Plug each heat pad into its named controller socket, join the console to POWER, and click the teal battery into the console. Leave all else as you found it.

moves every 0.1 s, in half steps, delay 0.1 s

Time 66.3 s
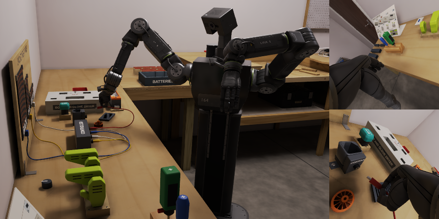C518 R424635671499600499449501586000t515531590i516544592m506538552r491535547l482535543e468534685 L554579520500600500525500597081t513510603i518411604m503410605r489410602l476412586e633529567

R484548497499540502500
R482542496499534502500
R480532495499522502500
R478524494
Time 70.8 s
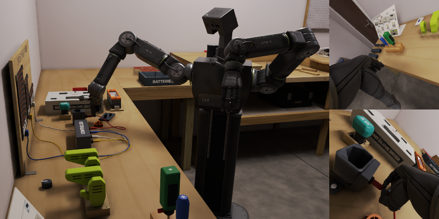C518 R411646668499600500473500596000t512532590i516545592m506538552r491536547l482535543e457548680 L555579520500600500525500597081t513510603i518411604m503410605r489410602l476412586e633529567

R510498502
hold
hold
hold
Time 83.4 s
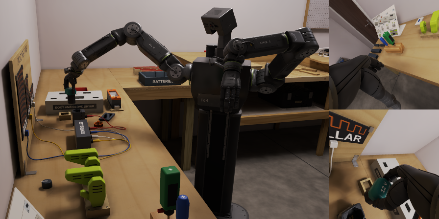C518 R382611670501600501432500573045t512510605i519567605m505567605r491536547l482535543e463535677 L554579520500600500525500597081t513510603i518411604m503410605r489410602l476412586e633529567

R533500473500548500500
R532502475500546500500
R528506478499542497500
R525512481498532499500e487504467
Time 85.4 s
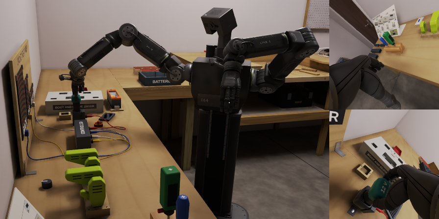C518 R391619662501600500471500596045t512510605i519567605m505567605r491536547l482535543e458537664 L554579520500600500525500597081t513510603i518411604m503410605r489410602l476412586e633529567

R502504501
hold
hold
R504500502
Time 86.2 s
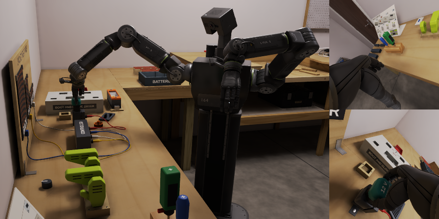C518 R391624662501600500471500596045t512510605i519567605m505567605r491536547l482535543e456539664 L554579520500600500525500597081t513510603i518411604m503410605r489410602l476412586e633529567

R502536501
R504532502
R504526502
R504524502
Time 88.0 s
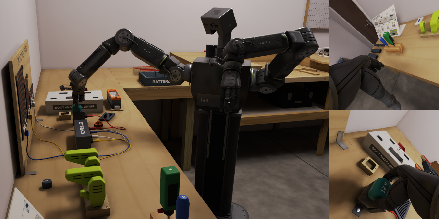C518 R391631662501600500471500596045t512510605i519568605m504568605r491536547l482535543e454542664 L554579520500600500525500597081t513510603i518411604m503410605r489410602l476412586e633529567

R504490502t500499500i500501500m500501500
R504490502t500499500i500502500m500502500
R504490502t500498500i500502500m500502500
R502474501t500491499i500508500m500508500r500499503l500499502
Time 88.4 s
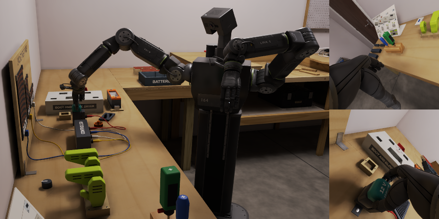C518 R391630662501600500471500596052t512507605i519571605m505571605r491536547l482535543e455542664 L554579520500600500525500597081t513510603i518411604m503410605r489410602l476412586e633529567

R504454502t501490499i500513500m500513500l501498503
R511426501t501489500i500514500m501514500r500498506l501498505
R524406500t501494500i501507499m501508499r500499503l500500503e540444504
R547404498i501500500m501501500r500500502l500500502
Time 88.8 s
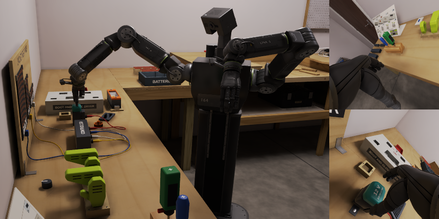C518 R392620662501600500471500596078t513495604i519585605m505585605r491534552l482533547e458536665 L554579520500600500525500597081t513510603i518411604m503410605r489410602l476412586e633529567

R571414496t500501500m500498500r500500502l500500501
R591430495i500499500r500499502l500500501
R602440495r500499502l500500501
R600450494r500500502l500500501
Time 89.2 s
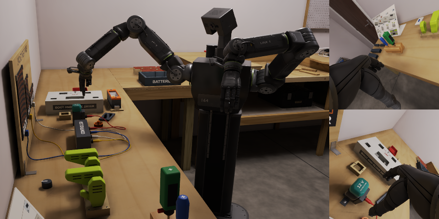C518 R402608661501600500470500596075t513495604i520583605m505583605r491533554l482533548e467527666 L554579520500600500525500597081t513510603i518411604m503410605r489410602l476412586e633529567

R591458495e557468547
R578466495l501500501e540494570
R563472497e525512578
R540482499e513514557
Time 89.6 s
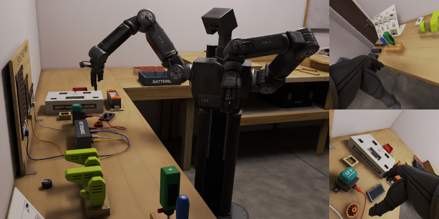C518 R418601660501600500470500596075t513496604i520583605m505583605r491534555l482533549e479520676 L554579520500600500525500597081t513510603i518411604m503410605r489410602l476412586e633529567

R522490500
hold
Rl500499501
hold
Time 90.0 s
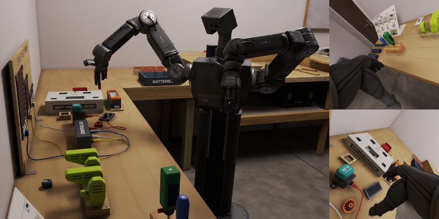C518 R421600659501600500471500596075t513496604i520583605m505583605r491534555l482533549e479521680 L554579520500600500525500597081t513510603i518411604m503410605r489410602l476412586e633529567

hold
hold
hold
hold
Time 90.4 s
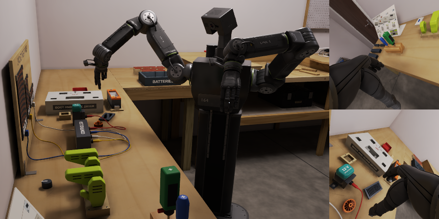C518 R421600659501600500471500596075t513496604i520583605m505583605r491534555l482532550e479521680 L554579520500600500525500597081t513510603i518411604m503410605r489410602l476412586e633529567

hold
hold
hold
hold
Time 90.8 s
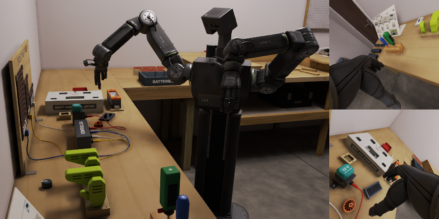C518 R421600659501600500471500596075t513496604i520583605m505583605r491534555l482532550e479521680 L554579520500600500525500597081t513510603i518411604m503410605r489410602l476412586e633529567

done
